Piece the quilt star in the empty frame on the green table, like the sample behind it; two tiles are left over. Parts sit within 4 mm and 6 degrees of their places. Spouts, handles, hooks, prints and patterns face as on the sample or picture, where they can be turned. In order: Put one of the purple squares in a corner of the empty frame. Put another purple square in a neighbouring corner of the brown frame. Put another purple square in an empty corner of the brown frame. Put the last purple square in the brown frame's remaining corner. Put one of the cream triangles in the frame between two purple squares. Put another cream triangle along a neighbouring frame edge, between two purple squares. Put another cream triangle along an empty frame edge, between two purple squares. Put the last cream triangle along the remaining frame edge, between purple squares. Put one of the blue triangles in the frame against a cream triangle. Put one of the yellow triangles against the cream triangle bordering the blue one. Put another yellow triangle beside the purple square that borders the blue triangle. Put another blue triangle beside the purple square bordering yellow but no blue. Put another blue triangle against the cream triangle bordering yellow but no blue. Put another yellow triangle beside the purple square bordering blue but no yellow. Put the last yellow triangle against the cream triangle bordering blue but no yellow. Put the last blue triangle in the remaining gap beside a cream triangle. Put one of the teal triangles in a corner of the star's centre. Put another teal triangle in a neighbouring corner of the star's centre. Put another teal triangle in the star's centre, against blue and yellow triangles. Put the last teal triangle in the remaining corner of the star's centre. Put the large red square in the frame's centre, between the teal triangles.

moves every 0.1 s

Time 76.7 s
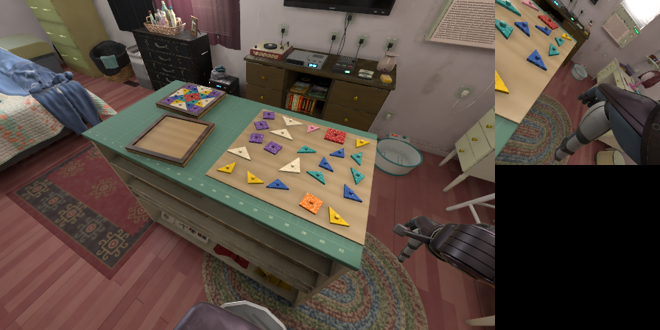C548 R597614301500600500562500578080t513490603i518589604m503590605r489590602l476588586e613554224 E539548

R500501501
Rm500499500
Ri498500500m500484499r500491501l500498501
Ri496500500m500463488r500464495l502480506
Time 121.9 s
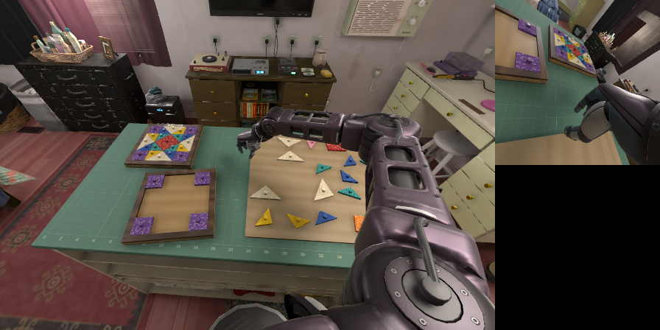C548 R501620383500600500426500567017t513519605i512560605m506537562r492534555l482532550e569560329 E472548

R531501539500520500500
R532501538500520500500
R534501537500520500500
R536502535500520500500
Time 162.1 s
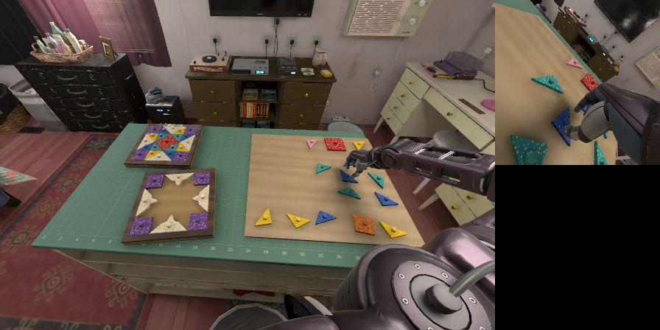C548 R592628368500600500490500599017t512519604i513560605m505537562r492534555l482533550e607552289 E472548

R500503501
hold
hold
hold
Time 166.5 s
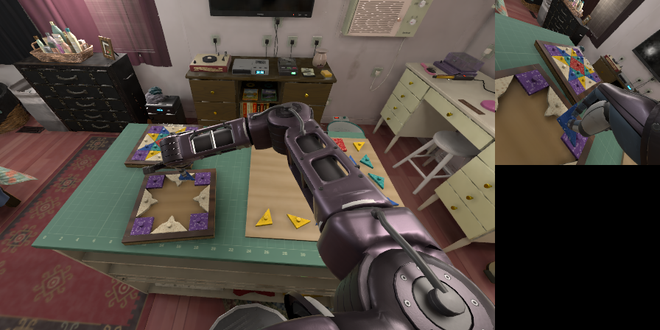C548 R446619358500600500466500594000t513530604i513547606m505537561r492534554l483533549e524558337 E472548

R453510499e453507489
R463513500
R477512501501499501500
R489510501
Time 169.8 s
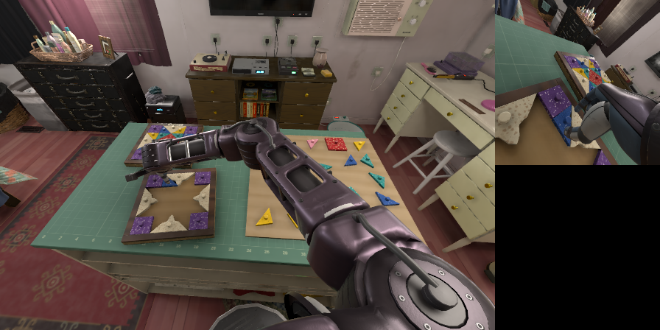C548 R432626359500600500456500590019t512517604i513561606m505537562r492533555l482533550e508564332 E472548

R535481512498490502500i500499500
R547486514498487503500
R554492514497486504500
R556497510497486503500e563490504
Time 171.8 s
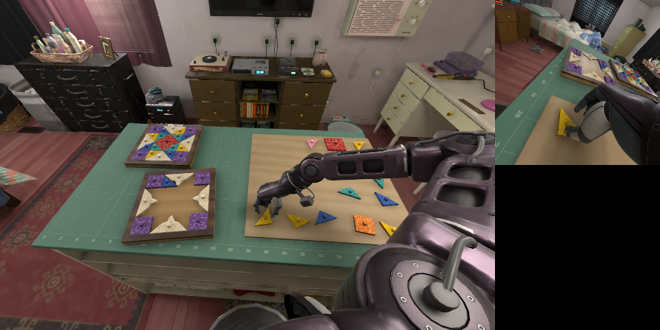C548 R515627326493597475403500525017t512519604i513560606m505537562r492534555l482533550e594555310 E472548

R501505501
hold
R501502501
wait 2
R501507502t500504501i500494500
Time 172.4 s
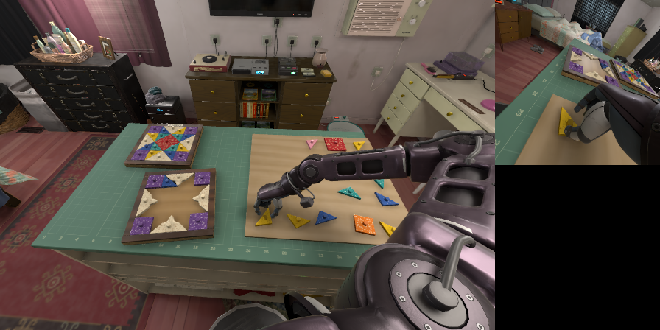C548 R515628326494597475403500524017t512519604i513560606m505537562r492534555l482533550e594556311 E472548

R501513502500500499500
R501513502t500504500i500494500
R501509502t500506500i500494500
Rt500506500i500494500
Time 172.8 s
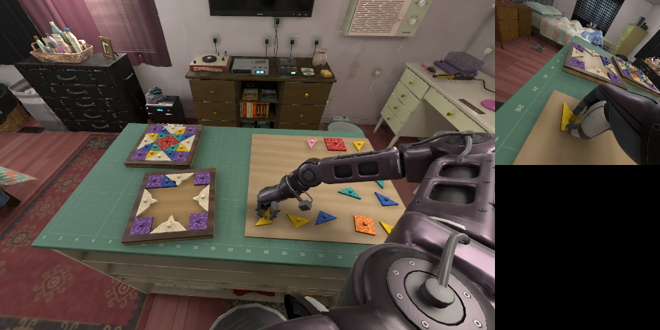C548 R515632326495597475403501524008t513524605i513553606m505537562r492534555l482533550e592557312 E472548

Rt500505500i501493500
Rt500506499i501492499
Rt500502499i501494499
Rt500503499i500496499m500500499
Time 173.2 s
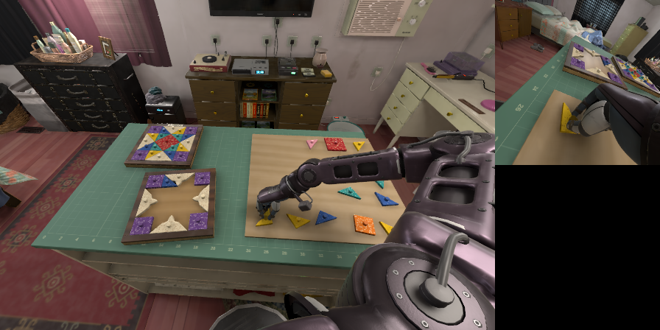C548 R515632326495597475403501524002t513528605i513549606m505537562r492534555l482533550e592557312 E472548

R501501501r500500499l500500499
R501500501
R501498502m500500499
R500492502
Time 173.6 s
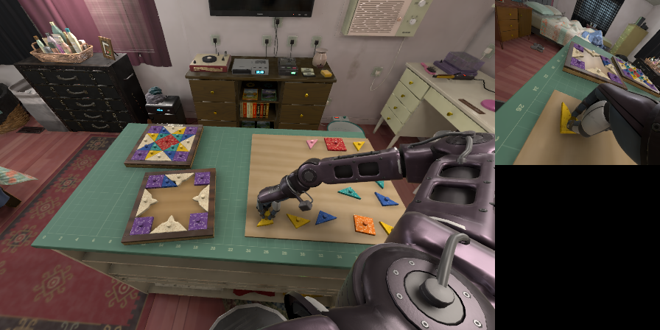C548 R515632326495597475403501524001t513528605i513547606m505537561r492533554l482533549e593556312 E472548

R498484502
R490476507
R478472513
R464478519
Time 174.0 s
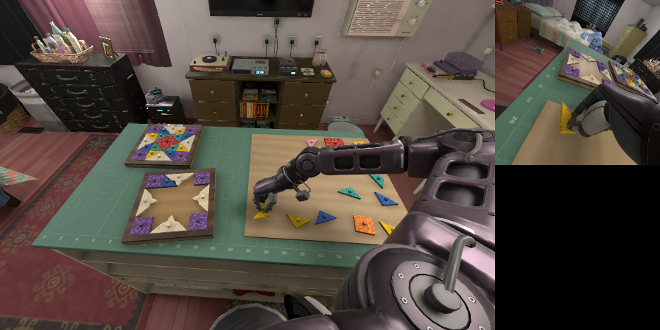C548 R512624328495597475403501524001t513528605i513547606m505537561r492533554l482533549e592555313 E472548

R454486525500501500500e468494532
R450493528
R449497528
R450500527500501501500
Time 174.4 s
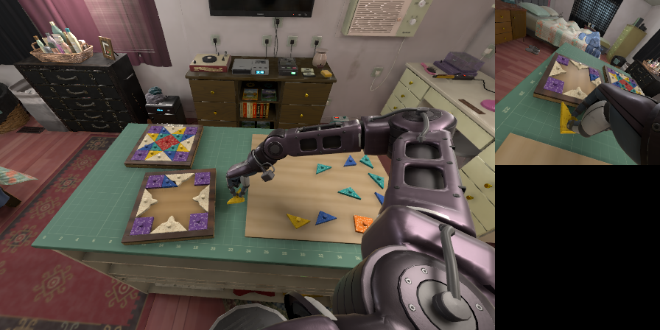C548 R491618338495597475403501525001t513528605i513547606m505537561r492533554l482533549e575554327 E472548

R450501527
R450502527
R449503528500501500500e448503517
R449505528e446505513
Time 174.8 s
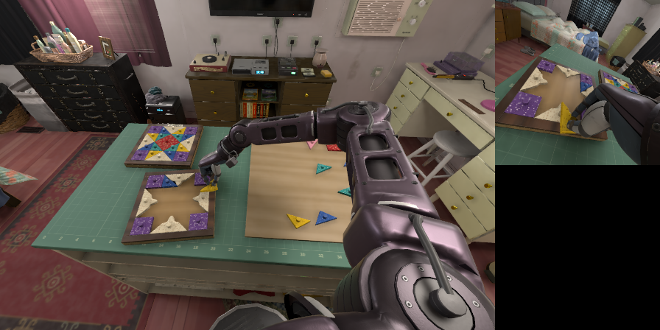C548 R469618349494596474403501526001t513528605i513547606m505537561r492533554l482533549e554556335 E472548

R450506527e447508508
R458511524501501501500
R468514519
R481514512
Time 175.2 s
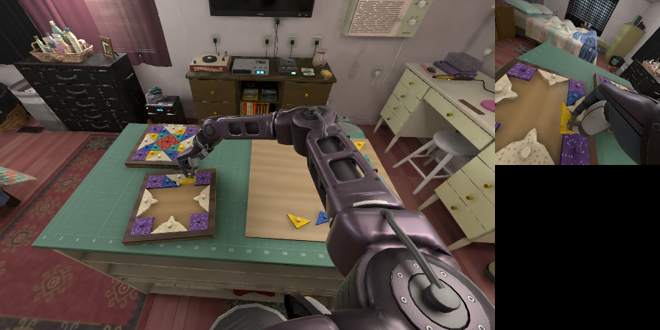C548 R452622358494596474404501527001t513528605i513547606m505537561r492533554l482533549e534562337 E472548

R491512507
R497508504
R500505503
hold
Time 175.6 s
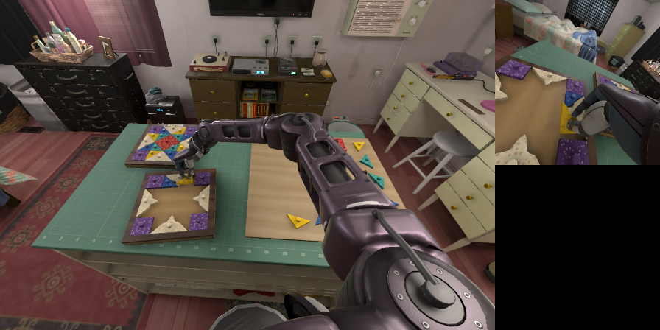C548 R449625359493597475404500527001t513528605i513547606m505537561r492533554l482533549e531564337 E472548

hold
hold
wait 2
R500505502500504500500
R500508503500508500500
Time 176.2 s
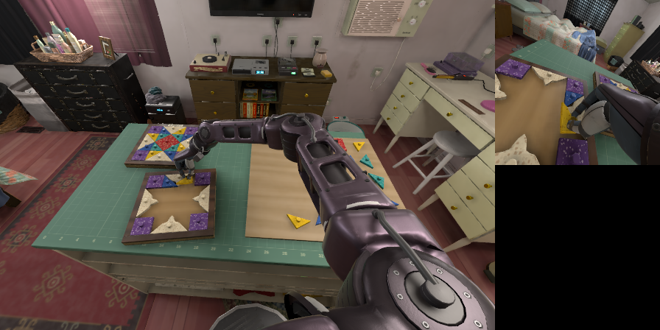C548 R449625359493597475404500529001t513528605i513547606m505537561r492533554l482533549e531564337 E472548

R500510503500510500500
R500509503500509500500
R500509502
R500509502
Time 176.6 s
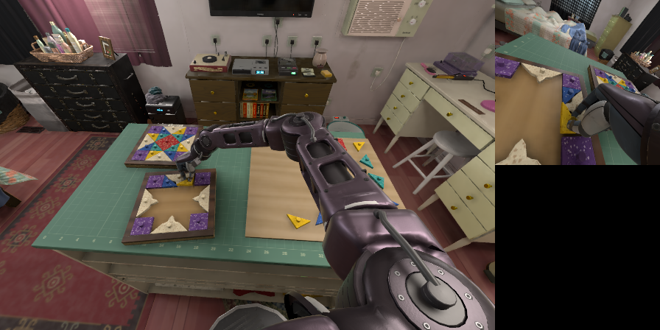C548 R449629360490597477408500540001t513528605i513547606m505537561r492533554l482533549e531564337 E472548

R500508502
R501506503
R502504505
R502502507
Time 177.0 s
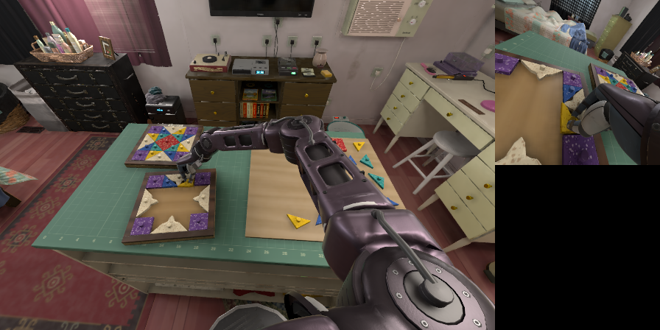C548 R449631360490597476408500540001t513528605i513547606m505537561r492533554l482533549e531566336 E472548

R502504506
R501505504
hold
hold
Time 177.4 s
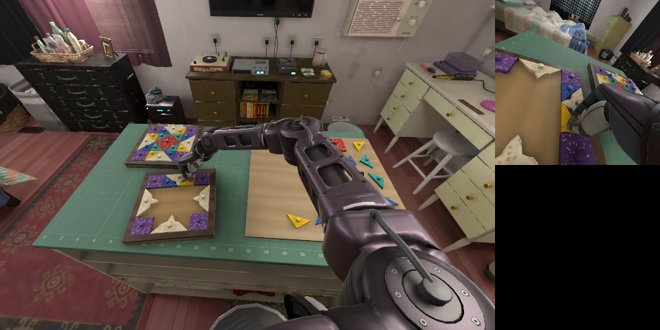C548 R449631362490597477408500540001t513528605i513547606m505537561r492533554l482533549e531566337 E472548

Rt500501500i500499500
Rt500501500i500501500
R501504502t500498500i500503500
R501503502t500496500i499505500
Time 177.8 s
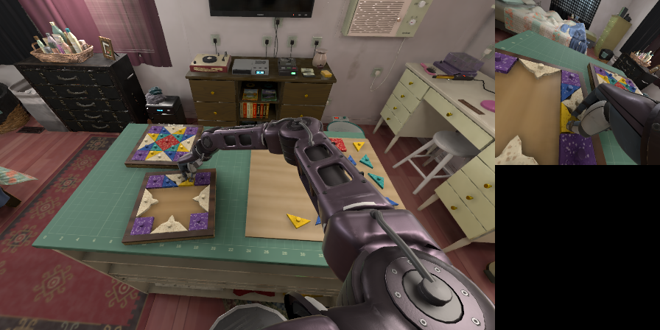C548 R449631362490597477408500540003t513527605i514547606m505537561r492533554l482533549e531566337 E472548

Rt500490499i499513499
R501500502t500487500i499515499m500500501r500500501l500500501
R502492502499501500500t499487499e502488503
R506484502500502501500t500496500i500504500
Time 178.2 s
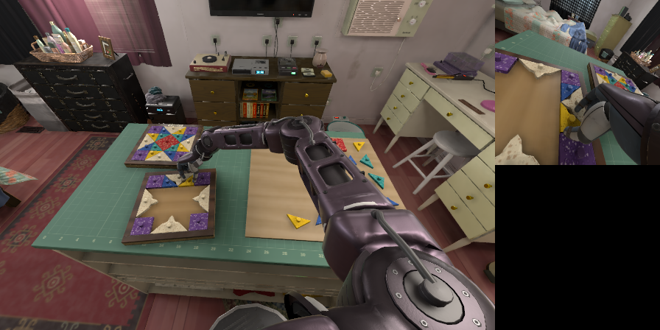C548 R449630361490597476408500540019t513517605i513560605m505537561r492533555l482533549e531565337 E472548

R521479504502506502500t500503500i500498500m500500501
R537480505504511503500t500505500
R551485506505515505500t500504500
R557492504504516506500
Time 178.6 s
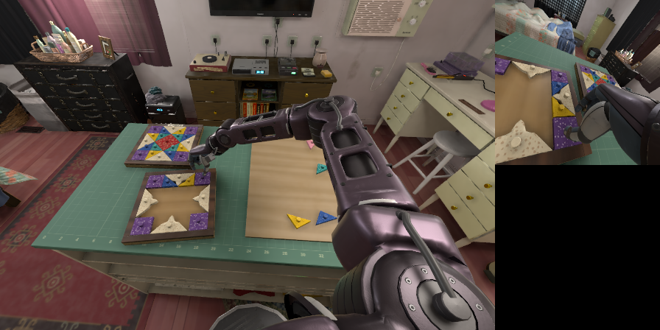C548 R463621363483597484415494552018t513518604i513560605m505537562r492533555l482533550e547554337 E472548

R559497503503516505500
R558500503503517505500
R559501503502518505500
R560502502502518505500
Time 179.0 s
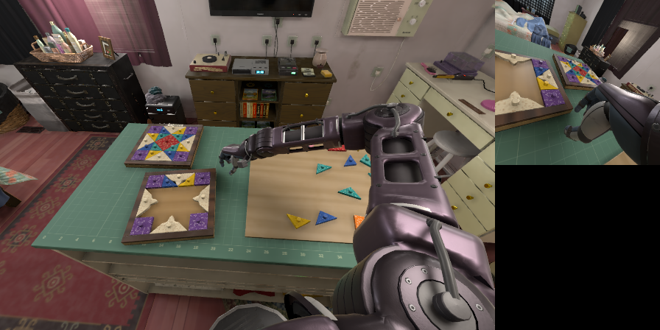C548 R484620364474596492429486569017t513519604i513560605m505537562r492533555l482533550e572555328 E472548

R559502499501519504500
R558502497500519503500
R557502495499519502500
R555502493499520502500
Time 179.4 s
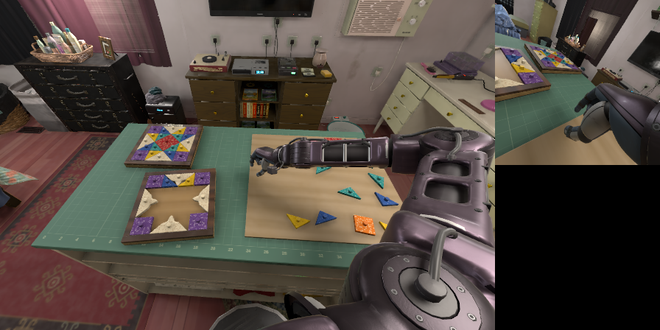C548 R508620363467595502451481585017t513519604i513560605m505537562r492533555l482533550e591557314 E472548

R553501491498520502500
R551501490497520502500
R549502489496520501500
R546502488496519500500
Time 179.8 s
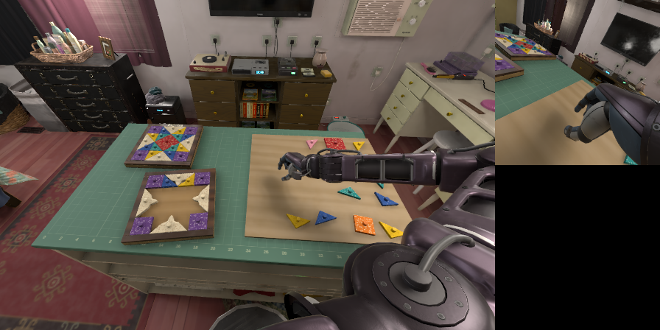C548 R530620359466594509478483596017t513519604i513560605m505537562r492533555l482533550e601553300 E472548

R544502486496519500500
R542502485495520500500
R541501484495520499500e513493468
R540501483494520499500
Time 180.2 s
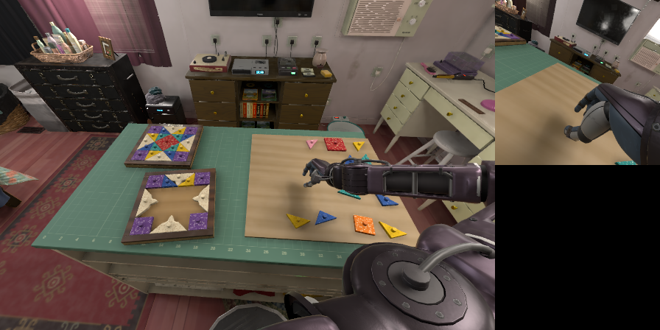C548 R550620352470595513510490599017t513519604i513560605m505537562r492533555l482533550e607548288 E472548

R538501483494519499500
R537502483494519498500
R535502483494519497500
R534501483494519497500
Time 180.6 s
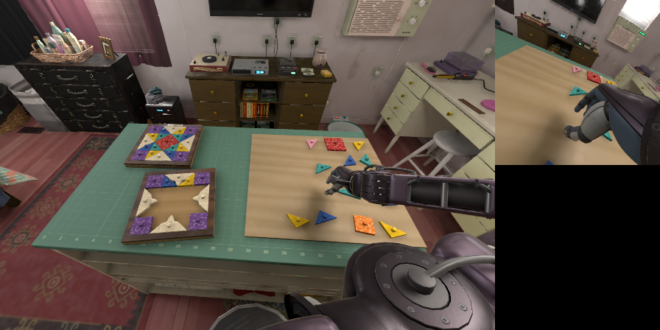C548 R564620345475596513533496594017t513519604i513560605m505537562r492533555l482533550e610544278 E472548

R534501482494519497500
R533501482495519497500
R532502482494520497500
R531501482494520497500
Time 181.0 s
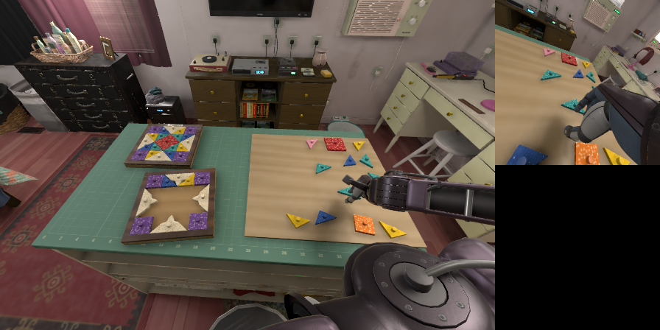C548 R578620337482598511558501582017t513519604i513560605m505537562r492533555l482533550e611541271 E472548

R531502482494519496500
R531502482495519496500
R530503482495519496500e501497485
R529504482495519496500
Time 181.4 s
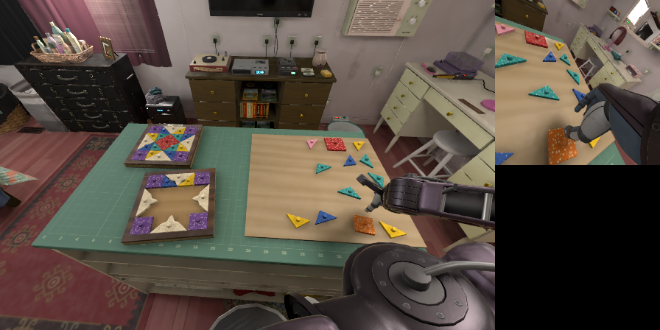C548 R591620329490599508579503562017t513519604i513560605m505537562r492533555l482533550e611539266 E472548

R529506482495520496500
R528509482495519496500
R526513484495517496500
R522515487496515496500
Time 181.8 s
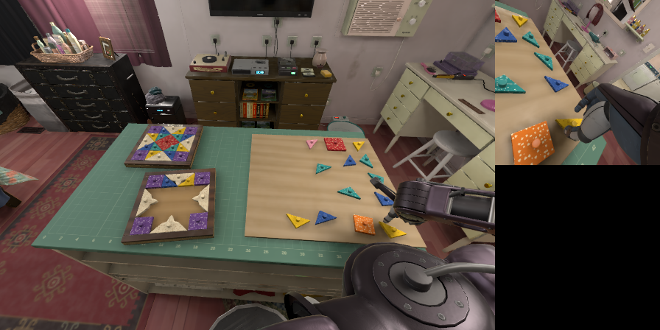C548 R604624320497600502594502535017t513519604i513560605m505537562r492533555l482533550e611539265 E472548

R515514492498509498500
R507512496499504499500
R502508499
R500505501
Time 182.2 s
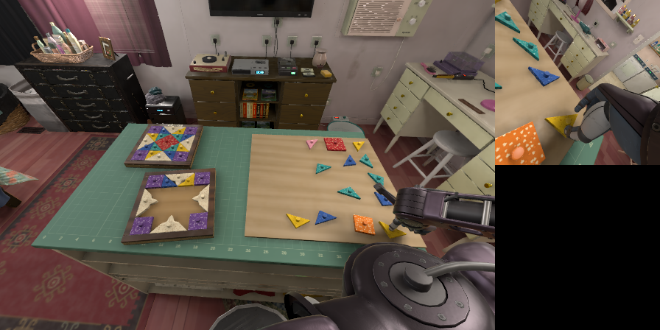C548 R608628317500600501596500527017t513519604i513560605m505537562r492533555l482533550e611540267 E472548

hold
hold
hold
R500506502t500504500i500496500
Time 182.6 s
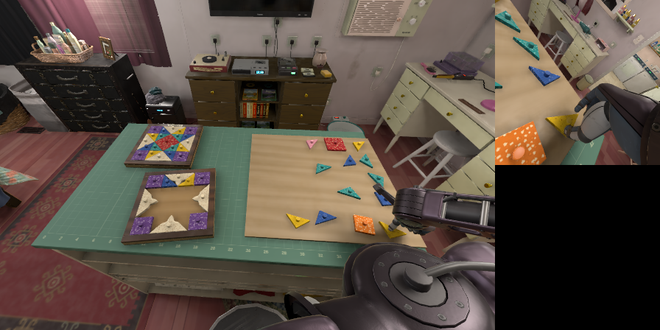C548 R608629317500600501596500527017t513519604i513560605m505537562r492533555l482533550e611540267 E472548

R500511502499500500500
R500512502i500496500
R501509502t500504500i500496500
Ri500496500
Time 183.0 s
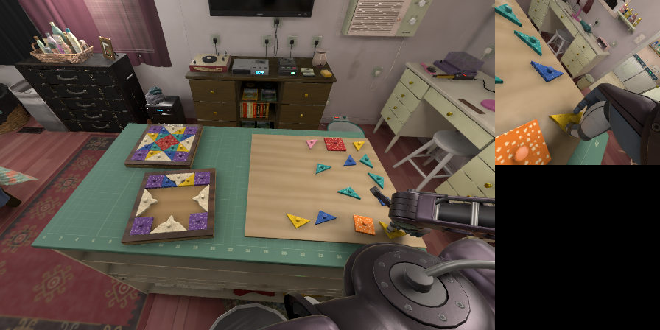C548 R609633317500600500596500527009t513524604i513555605m505537562r492533555l482533550e611542270 E472548

Rt500503500i500496500
Rt499503500i500496500
Rt499504500i500496500
Rt500504500i501496500
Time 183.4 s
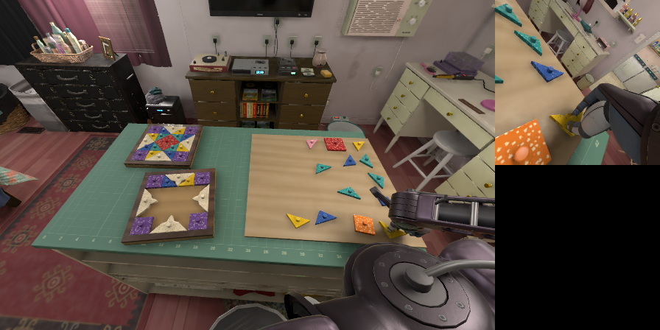C548 R608632317500600500596500527003t512528604i513551605m505537562r492533555l482533550e611542270 E472548

R500500501t500504500i500496500
R500499501t500501500i500499500
R500498501i500499499m500500499
R500492502t500503499i500497499r499500499l500500499
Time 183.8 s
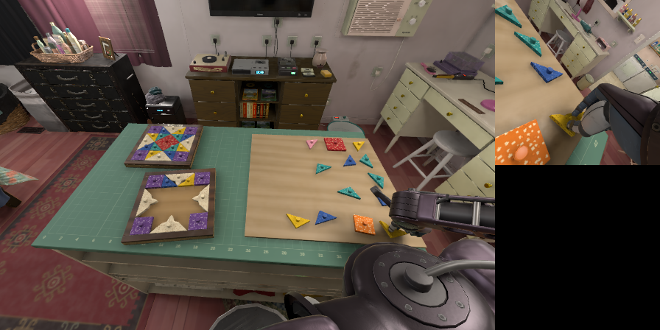C548 R608631317500600500596500527002t512528605i513549605m505537562r492533555l482533550e611542270 E472548

R499485502500499500500m500500498
R493478505500494500500
R486476509500488500500r500501499
R479480513500483500500
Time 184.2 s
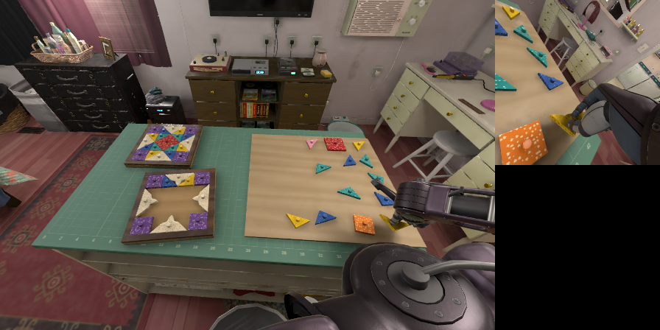C548 R604622319500600500593500538000t512530604i513548605m505537560r491534554l482533549e611538266 E472548

R474487516500481500500
R471493517500481500500e500500503
R470496517500480500500e500503505
R470497517500480501500
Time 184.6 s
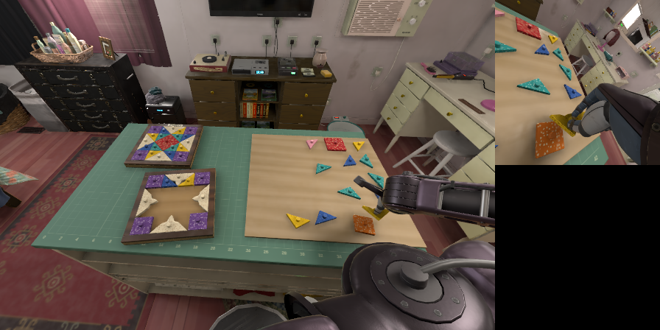C548 R592618325500600500578500562000t512530604i513548605m505537560r492534554l482533549e611538268 E472548

R470499517499480501500
R469500517500481500500
R469501517500481500500
R469501517500481500500
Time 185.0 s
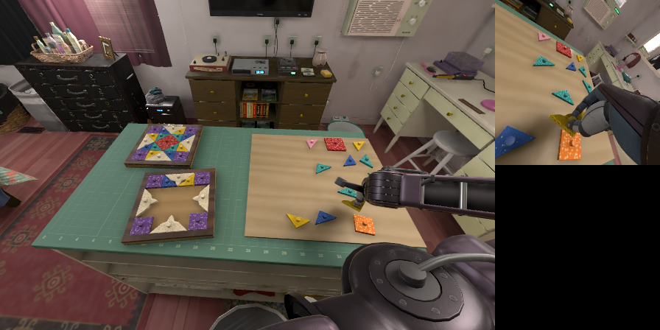C548 R579618332500600500558500582000t512530604i513548605m505537560r492534554l482533549e610540275 E472548

R469501517500480500500
R468501516500480501500
R467501516500481501500
R467501516500481500500
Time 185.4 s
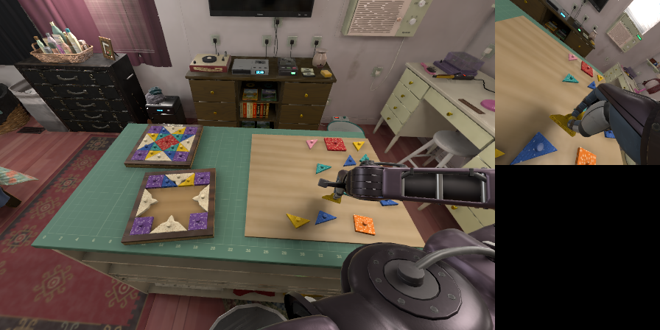C548 R565618338500600500533500595000t512530604i513548605m505537560r492534554l482533549e609543283 E472548

R467502516500480500500
R466501516500480500500
R465501515500481501500
R464501514500481501500
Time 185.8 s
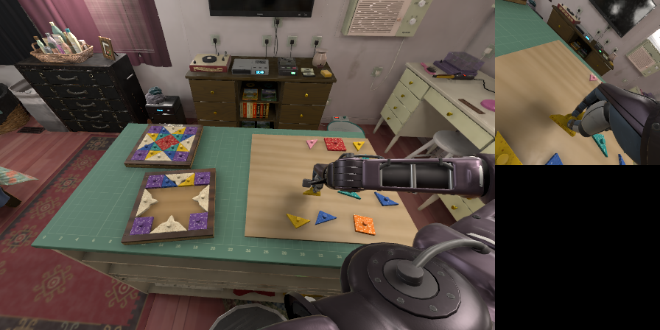C548 R553618343500600499508500600000t512530604i513548605m505537560r492534554l482533549e606547292 E472548

R465501514500481500500
R464501514500480500500
R462501514500480501500
R461501513500481501500
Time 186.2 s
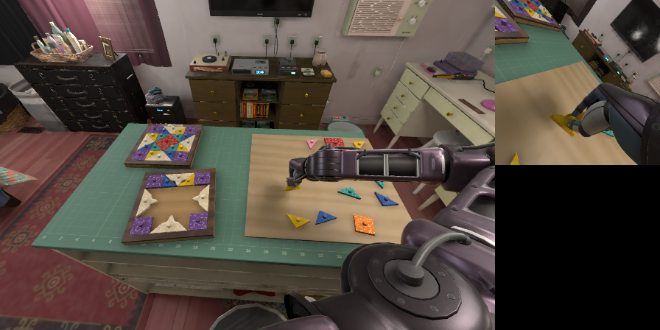C548 R535618349500600500476501597000t512530604i513548605m505537560r492534554l482533549e601552301 E472548

R461501512500481500500
R460501511500480500500
R459501510500480500500
R457501509500480500500
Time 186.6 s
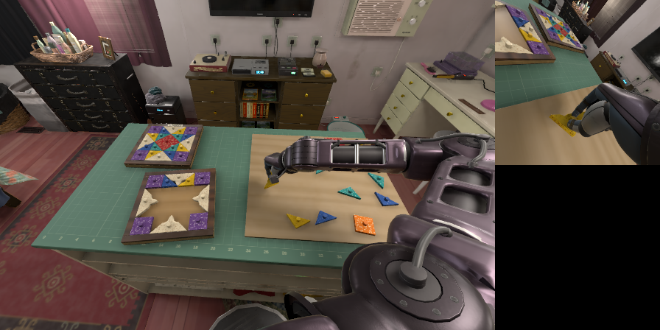C548 R520618352501600499453501588000t512530604i513548605m505537560r492534554l482533549e593557311 E472548

R457501508500481501500e476506524
R455501508500481501500
R455501507500481500500
R454502505500480500500
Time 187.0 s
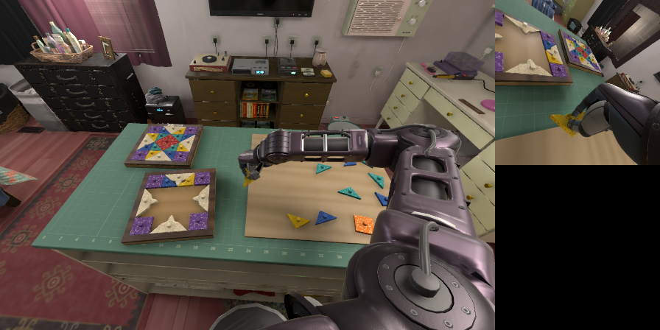C548 R499618355501600500428501569000t512530604i513548605m505537560r492534554l482533549e581561322 E472548

R452501504500481501500
R451501502500481501500
R450501501500481500500
R448501500500480500500
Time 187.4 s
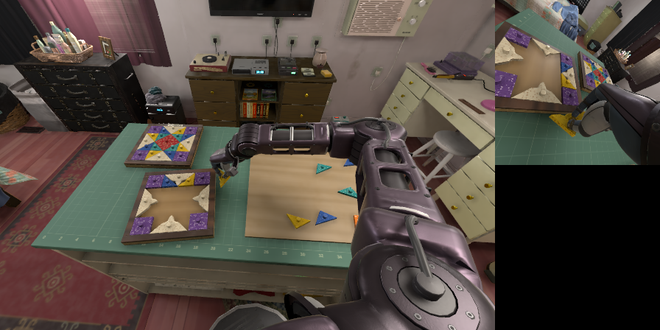C548 R478618355501600500411501546000t512530604i513548605m505537560r492534554l482533549e566563331 E472548

R447501499500480500500
R447501498500481501500e452500513
R446501497500481501500
R445501495501481500500
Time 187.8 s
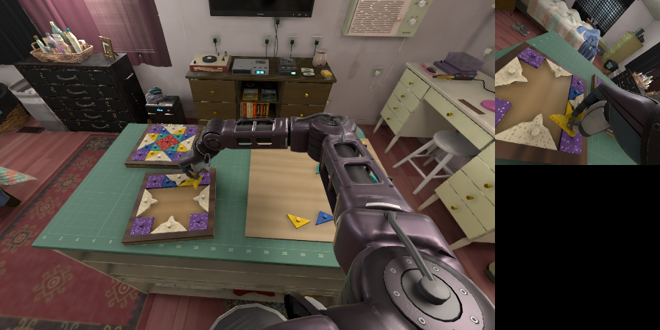C548 R455618353501600499402501519000t512530604i513548605m505537560r492534554l482533549e545564336 E472548

R445502494501481500500
R444503494500481501500
R446506494500482501500
R454510495500485500500
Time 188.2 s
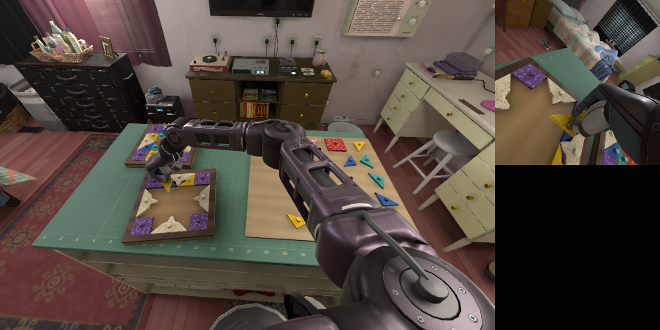C548 R432620350501600500400501493000t512530604i513548605m505537560r492534554l482533549e521568335 E472548

R466513496501489500500
R480512499501494501500
R491510501
R497507502500499500500
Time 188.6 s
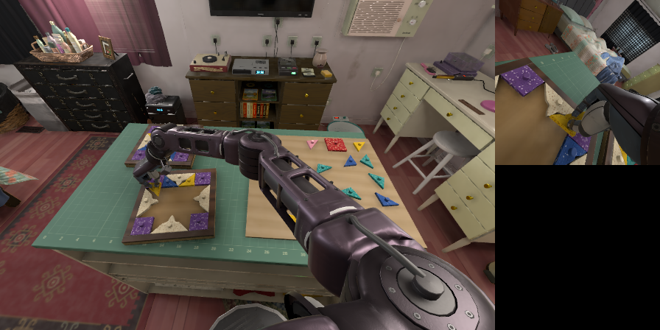C548 R425624349500600500401500485000t512530604i513548605m505537560r492534554l482533549e508571330 E472548

R499505502
R500503502500500500500
hold
hold
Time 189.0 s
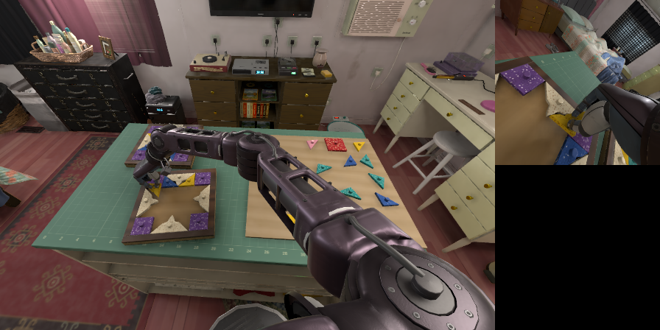C548 R424625349500600500401501484000t512530604i513548605m505537560r492534554l482533549e507572330 E472548

R500505501
R500509501
R500510501500499500500
R499510501
